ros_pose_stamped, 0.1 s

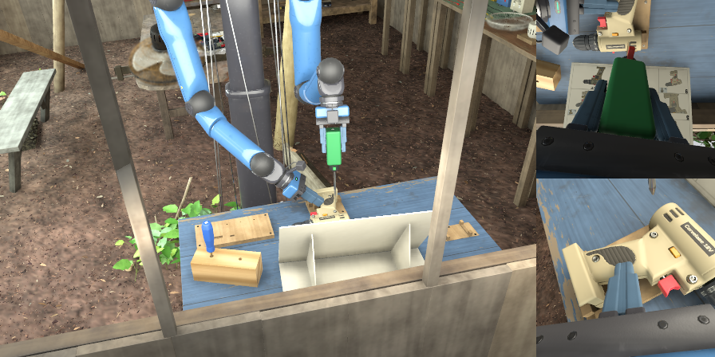R 401 207 883, 16 78 -61, 98 -21 -1, 0. L 431 249 1099, 36 -1 -93, 10 99 3, 46. Base. Camera 1677 48 1854, -83 0 -56, 5 100 -7
right_pose: {position: {x: 0.4007, y: 0.2071, z: 0.8827}, orientation: {x: -0.698, y: -0.564, z: -0.341, w: 0.280}}
right_gripper: {position: 0.0000}
left_pose: {position: {x: 0.4312, y: 0.2495, z: 1.0987}, orientation: {x: 0.053, y: 0.981, z: 0.006, w: 0.184}}
left_gripper: {position: 0.0462}
base: {forward: 0.0000, left: 0.0000, turn_left: 0.000}

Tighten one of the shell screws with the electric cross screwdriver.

right_pose: {position: {x: 0.4009, y: 0.2101, z: 0.8795}, orientation: {x: -0.699, y: -0.565, z: -0.338, w: 0.280}}
left_pose: {position: {x: 0.3895, y: 0.2495, z: 1.0718}, orientation: {x: 0.057, y: 0.990, z: -0.004, w: 0.126}}
left_gripper: {position: 0.0362}
base: {forward: -0.0001, left: 0.0001, turn_left: 0.000}
